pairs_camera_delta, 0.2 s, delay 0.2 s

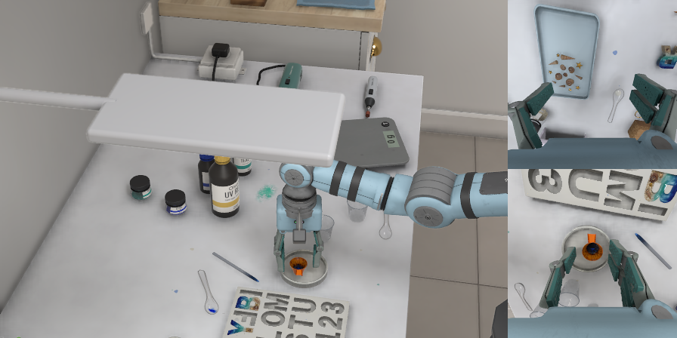R 88 176 1561, 3 78 62, -100 0 5, 55. L 9 524 1084, 2 78 62, -7 62 -78, 120. Camera 1156, -2 -78 -62

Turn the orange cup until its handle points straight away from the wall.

R: position x=+0 y=+5 z=+4 rotation rx=+0.0 ry=-0.1 rz=-0.1 grip=-10 | L: position x=+0 y=+0 z=+0
